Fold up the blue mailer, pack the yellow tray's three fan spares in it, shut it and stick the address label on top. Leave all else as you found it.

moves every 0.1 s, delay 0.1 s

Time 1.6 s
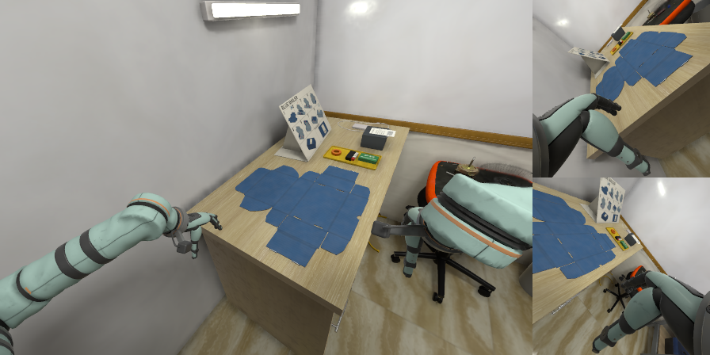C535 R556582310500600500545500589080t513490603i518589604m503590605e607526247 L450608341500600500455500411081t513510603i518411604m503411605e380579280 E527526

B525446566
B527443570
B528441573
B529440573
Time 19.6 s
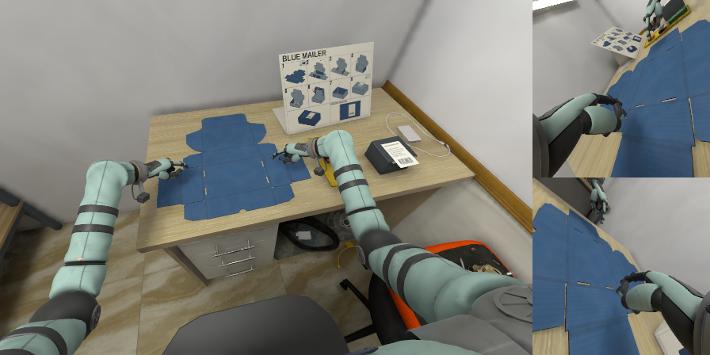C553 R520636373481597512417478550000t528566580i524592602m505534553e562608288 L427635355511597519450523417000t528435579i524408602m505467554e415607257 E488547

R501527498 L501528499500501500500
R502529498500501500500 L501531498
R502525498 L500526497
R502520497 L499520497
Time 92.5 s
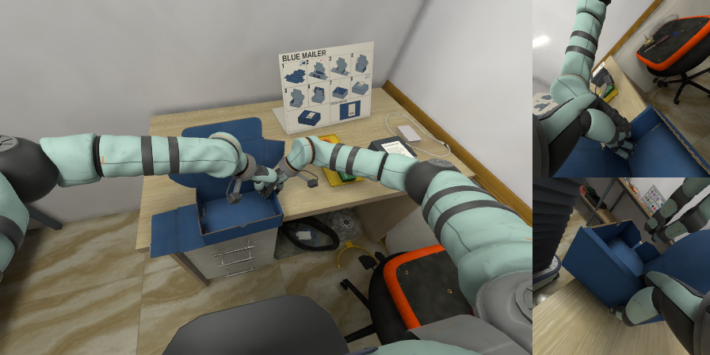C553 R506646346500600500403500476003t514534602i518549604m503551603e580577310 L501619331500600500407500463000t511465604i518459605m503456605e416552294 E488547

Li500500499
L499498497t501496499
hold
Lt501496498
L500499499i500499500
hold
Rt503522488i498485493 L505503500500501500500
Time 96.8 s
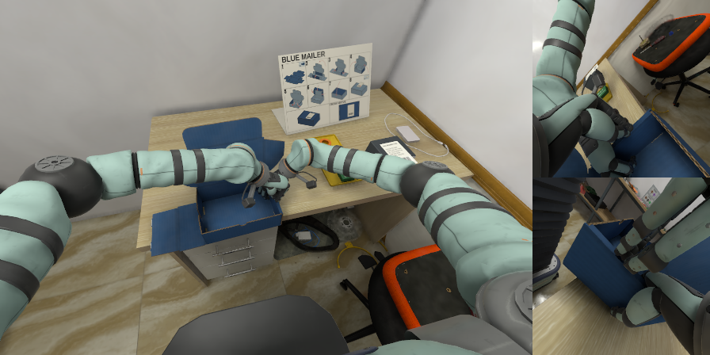C552 R505647347499600500403500476004t512533603i517548603m503550603e578579312 L509629335501600501405501468000t510462604i519461604m504456604e425562297 E488547

Rt503516494 L492517500m500501500
Rt503515494i500493498 L492517501t503500499i500499500m500500501
Lt504494498i499503499m500503500
Lt504491496i499506498m500504499
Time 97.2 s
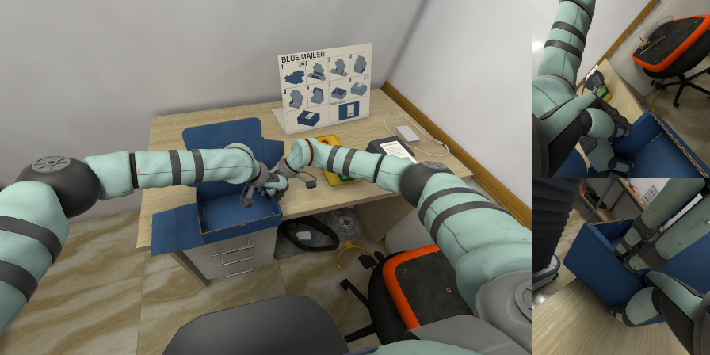C552 R505647348499600500403499476004t512532603i517548603m503550603e578579312 L508629335502600500405502469000t510462604i518459605m503455605e424562297 E488547

Lt504489496
Rt502511496i500495499m500498500 L493516501t504490496
R501511501t501504499i500498500m500499500 L493509501t503500499i500496500m500496501
R501509501t500499500i500501500m500501500 L493501501t503519502i501480503m500485502
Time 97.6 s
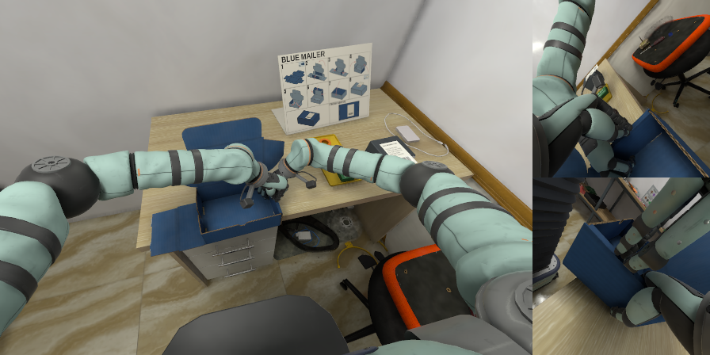C552 R505647348499600500403499476004t512532603i517548603m503550603e578579312 L508629334501600501405501469000t510461604i518460605m503455604e424561297 E488547

R501507501t500499500i500502500m500502500 L494490501t503527502i500472501m500476501
R502504501t500499500i500503501m500503501 L493481499501500501500t502530500i500472499m500480500
R502497501t500499500i500505502m500505502 L481484489506503502500i499482498m500485499
R502488499t500497500i500506502m500506502 L465493478512505503500t500510499i499492499
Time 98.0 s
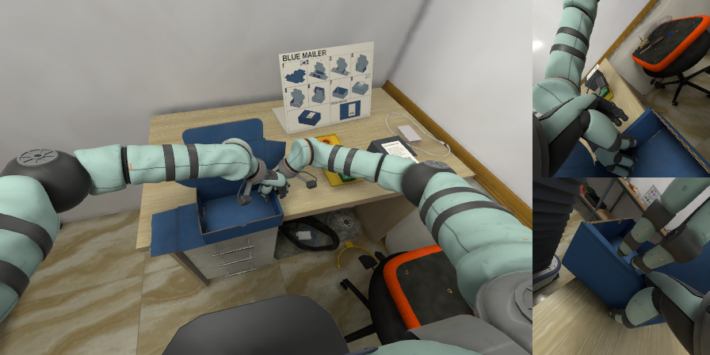C553 R506647346500600500403500476008t513529603i517549602m503551603e580578310 L505623332500600502405500469043t513488605i518432606m503433606e419556295 E488547

R500471498i499505501 L453497474516503504500
R498458497i500502500m500501500 L447498473518501504500
R493457495500501500500t500496500i500502500m500501500 L443499473520498504500
R486462494500502500500t500495501i501501501m500501501 L441500474521495505500
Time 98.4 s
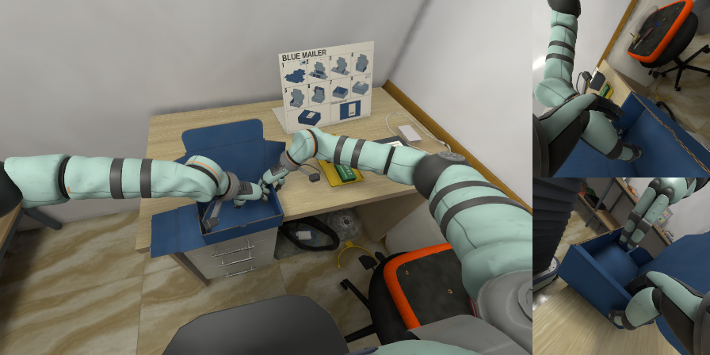C553 R506634345500600501403500477015t512527603i517554604m503555604e584570311 L484622322494596527404502473055t513494605i517427606m503427605e395557282 E488547

R474479491499505500500i500502501m500502501 L439503475523494506500
R464499488499509500500t500497501 L439507475523493506500
R461518489500513501500 L440513473523492507500
R465530490500515501500i500501500m500501500 L442518471522493508500
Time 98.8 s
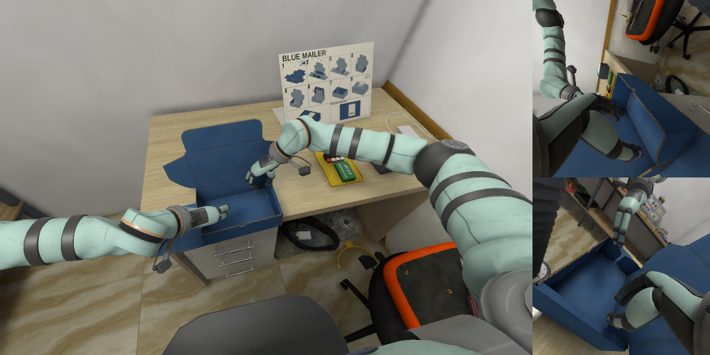C553 R493628342501600500401501487022t512522604i517556605m503557605e578571314 L458624313483581556406505465055t513494605i517427606m503427605e375568254 E488547

R475537492500513500500 L447524469521494509500e481516431
R485538494501509500500i501501501 L453529468519495509500e489513438
R493533496 L460534467515498509500
R498525499 L467537468512500509500
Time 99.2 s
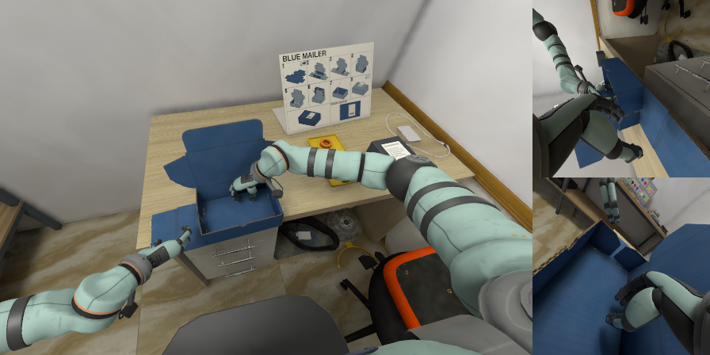C553 R483644339501600500400501503024t512521605i518558605m503558605e570580312 L436634301470559575409505459055t513494605i517427606m503427605e370574227 E488547

R501514500 L475537470509502508500
R503510499500501500500 L483533475506503506500
Ri499502500 L491521485503502503500e503507492
L497509495501501502500
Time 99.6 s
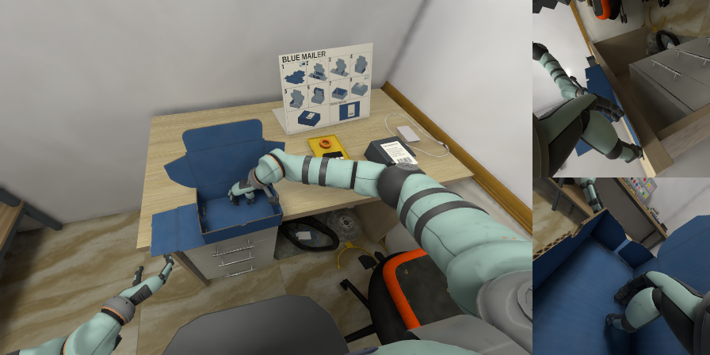C552 R482647341500600500400500504024t512520604i518557605m503558605e569582313 L425649290467546582407501463055t513494605i517427606m503427605e371578218 E488547

Rt501501500 L499502500500500501500
Rt502501500 L500499501
Ri500502500
Ri500503501
R502509500
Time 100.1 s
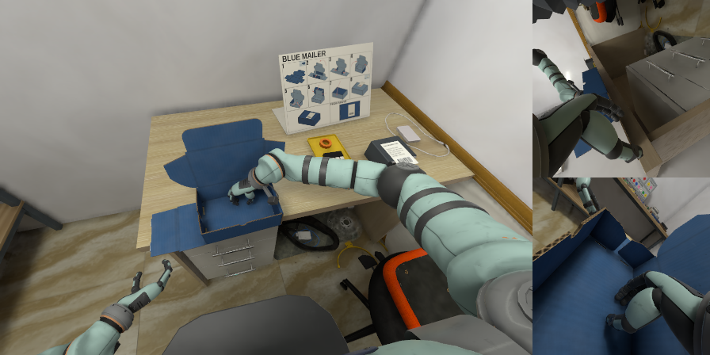C553 R482647340500600500400500504024t512520604i518557605m503558605e569581312 L425650289467545583407500463055t513494605i517427606m503427605e371578218 E488547

Rt502504500i500499500m500499500
Rt502510498i500496499m500497499 L501499502
Rt502515496i500492498m500496499 L501499503
Ri500493498
Rt501512497i500496499
Rt500498501i500507502m500504501
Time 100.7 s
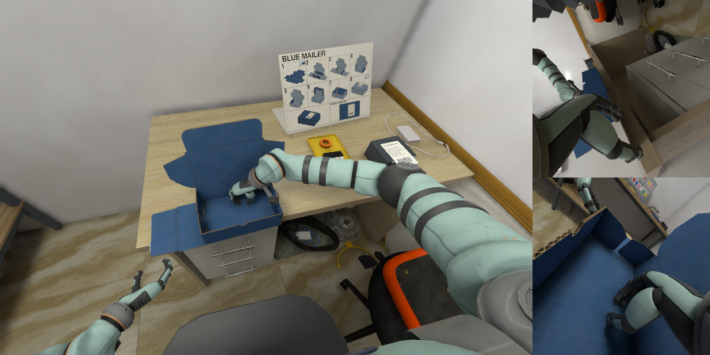C553 R483647340501600500400501505016t513523603i518550603m503554604e568581312 L425650289467545583407500463055t513494605i517427606m503427605e371579218 E488547

Rt500496502m500505502
Ri500507502m500506502 L498503504501500500500
Rt500497502i500507502m500505502 L497511512504499502500
L496515519505499502500
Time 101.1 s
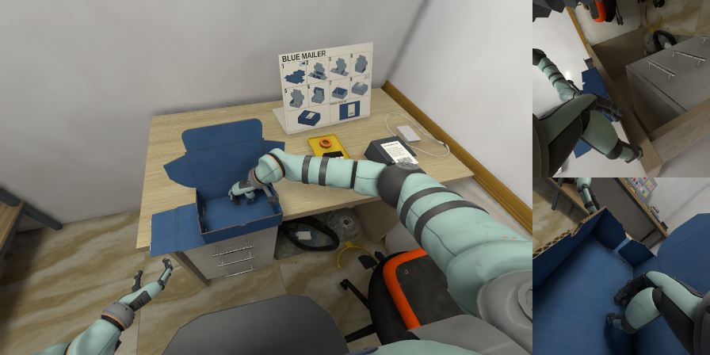C553 R483647340501600500400501504022t513521604i518554604m503557605e569581313 L424652291467544583407500463055t513494605i517427606m503427605e373581219 E488547

Ri500506501m500504501 L496511519
Ri500506501m500504501 L496504516
Ri500506501 L497496511
L499488507
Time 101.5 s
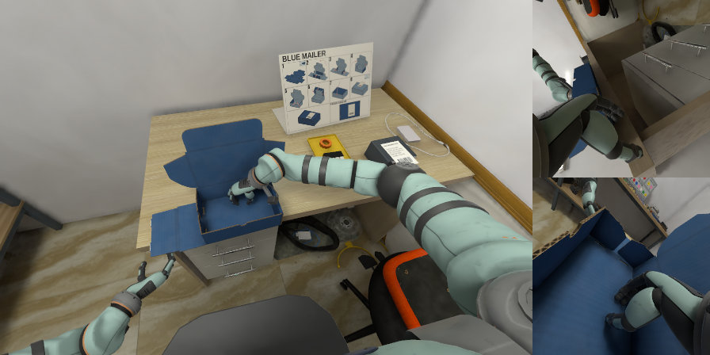C553 R482646340501600500400501504024t513521605i518557605m503559605e568581312 L422656298465540585407500462055t513494605i517427606m503427605e374584222 E488547

Ri500505501 L500481504
Rm500502501 L502476504500500499500
Ri501506501 L505471507499500496500e492483504
L508468512497500491500e492481508
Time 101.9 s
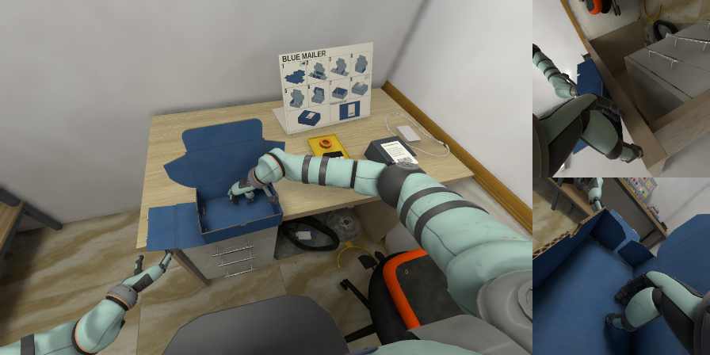C553 R482646341500600500400500504025t513521605i517557605m503559605e569581313 L423647300466541585407501462055t513494605i517427606m504427605e371578223 E488547

Rm500501501 L512468517493501485500e492480511
L516469521489503481500
Rt500498500 L519472523486505478500
Rm500501501 L521476525484507476500
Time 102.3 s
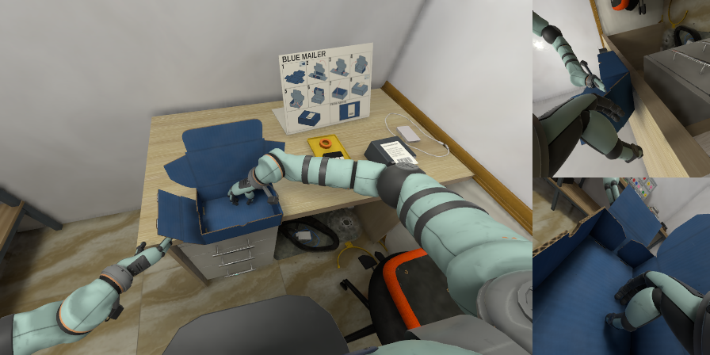C553 R482647341500600500400500504025t513520605i518558605m504559605e569581312 L429635307480558579409518464054t513494605i517427606m503427605e368570229 E488547

L522480527482509476500
L523485528481511477500
Ri500504501m500501501 L524490529481513478500
L524495531479515479500
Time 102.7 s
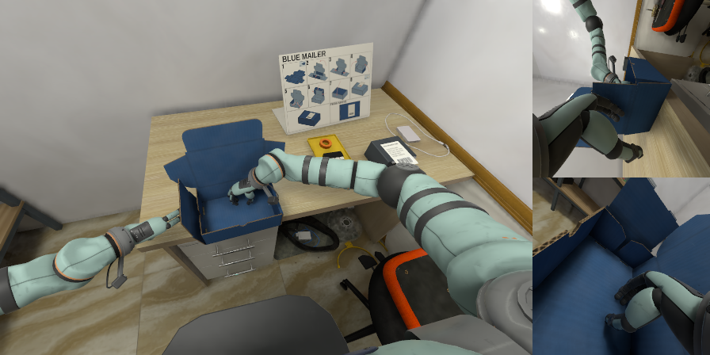C553 R482647340500600500400500504026t513520604i518558605m504558605e569582312 L440628319515579560414541468054t513494605i517427606m503428605e370572239 E488547

Rt500500501 L523499532477517481500
L523503529478516486500
L521508520484511496500
Rt500501500i499505501 L518514511488507505500i501493500e516496533
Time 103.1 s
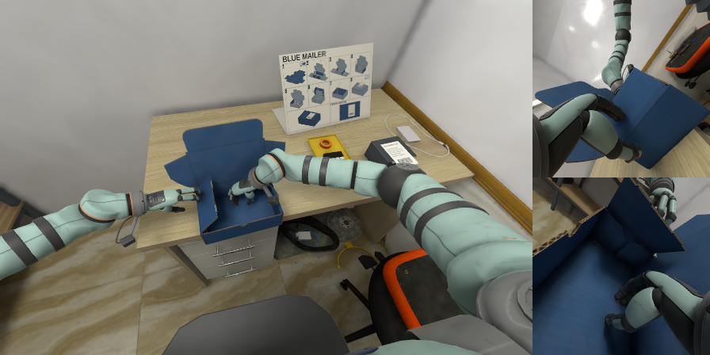C553 R483647340500600500400500504026t513520605i518558605m504558606e569581312 L450628330545585527419552472052t513494605i517431606m503427605e380577257 E488547

L514517507489504512500i501495499e514488531
Rm500501500 L510514505491502514500
L504507503495501508500i500500499
Li500502501
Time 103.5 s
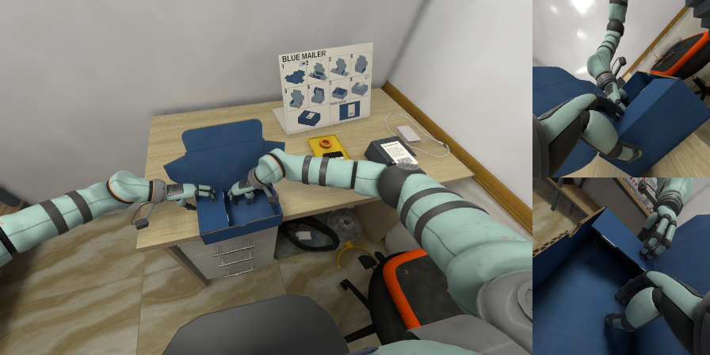C553 R482647340500600500400500504025t513520605i518559606m503559606e569582312 L455635332533594511411535471055t513494605i518425605m503427605e384572267 E488547

Ri500503500 L500500500i500502501m501500501
hold
L500501500499501502500t500496500i500504500
Rm500499500 L501503501498502505500i500499500
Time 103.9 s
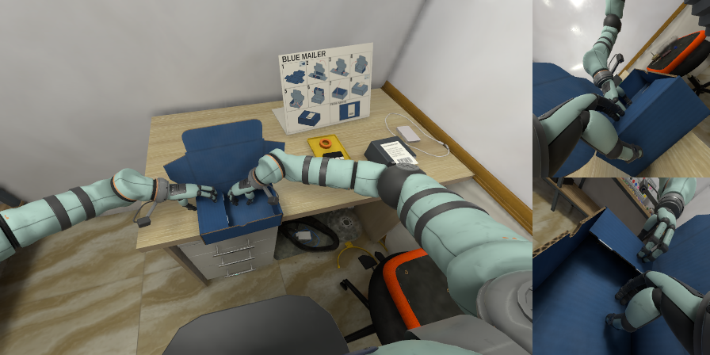C553 R482647340500600500400500504026t512520605i518559605m504559605e569581312 L455635332533594511411534471055t513494605i518427606m504426606e385571268 E488547

L502506501498503508500t500496500
L501508501498502508500t500496500m499500500
Ri500502501 L500509500498501507500t500496500
Rm499499500 L499509500498500507500t500496500
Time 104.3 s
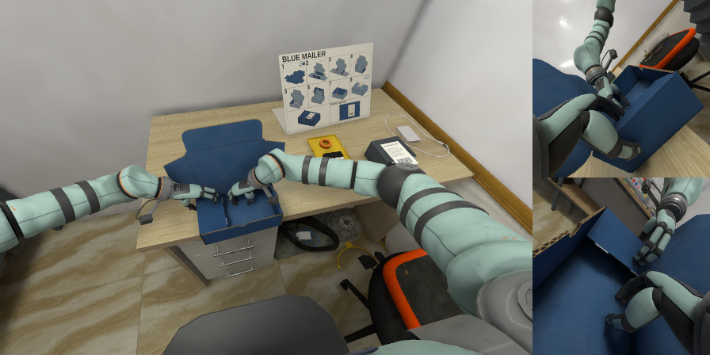C553 R482647340500600500400500504026t512520605i518559605m504559605e568581312 L455638332523597507407524473051t513489605i518426606m504426606e387568272 E488547

L498509500498500507500t500496500i500499500
L498508500498500507500
Rt501501500 L498508500497500507500t500497500
Rm501500500 L499508500497500507500t500497500
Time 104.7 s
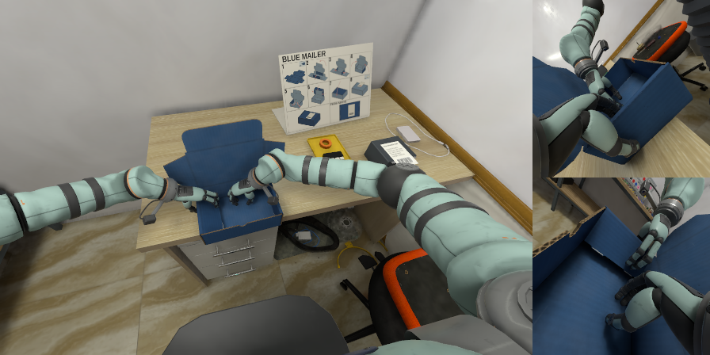C553 R482647340500600500400500504025t512520605i518559605m503558605e569582312 L454642332513599504405514472048t513485605i518424606m503425606e389565276 E488547

Ri500501500 L498507500498500507500t500497500
L497505500499500506500t500497500
L498503499499500505500t499497500
L498502499498500505500t499497500i500499500
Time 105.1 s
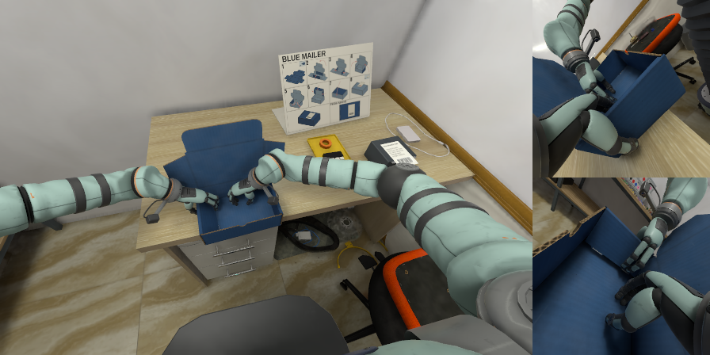C553 R482647340500600500400500504025t513520604i518559605m504558605e568582312 L452644332504600502404505472045t513482605i518424606m503425606e391562279 E488547

L498501500498500504500t500497500
Ri500500501 L498501499t500496500m501500500
L498501499
Rt501502500 Lt500496500
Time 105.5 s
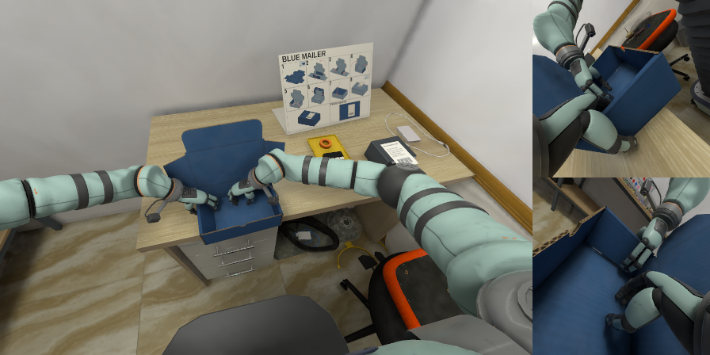C553 R482647340500600500400500504025t513520604i518559605m504558605e568582312 L451645331500600500404500472042t513478605i518423606m503425605e392561280 E488547

L499500500t500496500
L499500500m500500499
Lt500497500m499500500
Lt500497500m500501500
Lt500497500m500501501
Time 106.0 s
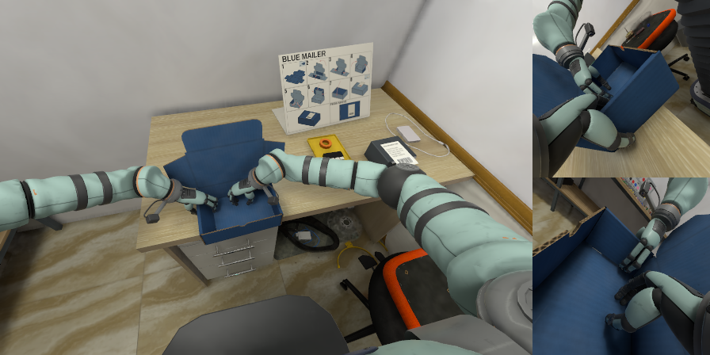C553 R482647340499600500400499504025t513520604i518558606m504558605e569582312 L451645331500600500404500472038t513473605i518423605m503423605e392561280 E488547

Lt500496500
Lt500496500m500501500
Rt501503500i499500500 Lt500496500m500500499
Lt500493497i499505500m500503499
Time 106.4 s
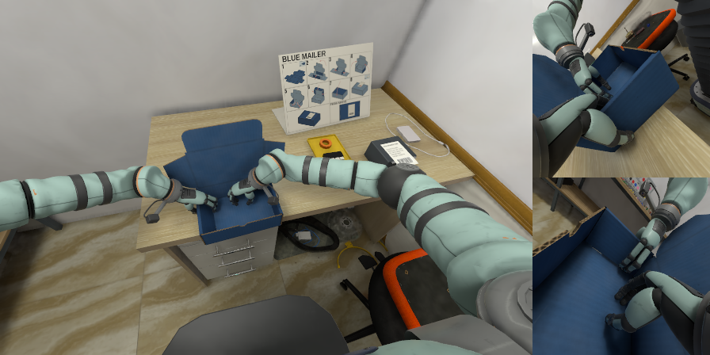C553 R482647340499600500400499504025t513520604i518558606m504558605e569582312 L451645331500600500404500472035t513470605i518423605m503423605e392561280 E488547

L500500500t502480491i499515500m500509500
L500501500t504469482i499525498m500514499
Ri500499500 Lt505469481i499523497
Rt501504500 L502500501t505469481i500522496m500510498
